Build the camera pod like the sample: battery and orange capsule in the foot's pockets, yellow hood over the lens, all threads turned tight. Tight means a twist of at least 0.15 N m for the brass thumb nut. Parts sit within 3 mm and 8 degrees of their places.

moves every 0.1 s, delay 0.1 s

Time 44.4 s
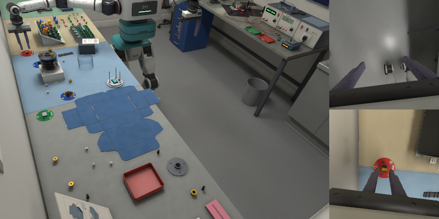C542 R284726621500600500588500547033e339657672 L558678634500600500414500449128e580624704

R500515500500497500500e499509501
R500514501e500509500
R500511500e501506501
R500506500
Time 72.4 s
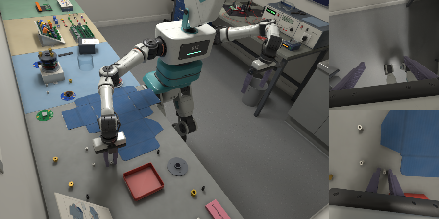C542 R463732407500600500590500543010e452665481 L636678501500600500414500449128e658623572

hold
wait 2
R500493500
R500485500500499500500
R501477501500494500500
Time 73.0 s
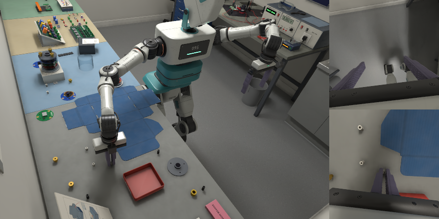C542 R464730407500600500590500543009e452664481 L636678501500600500414500449128e658623572

R502473502500489500500
R503472505500486500500
R506474508500484500500
R509476512500483500500
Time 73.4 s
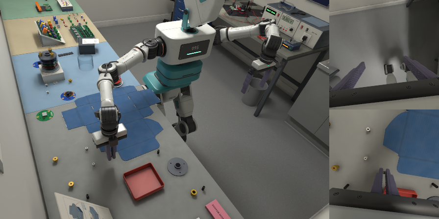C542 R465719408500600499581500558009e450660482 L636678501500600500414500449128e658623572

R510478514501483500500
R512481516501482500500
R513483518501482500500
R514485520500483499500
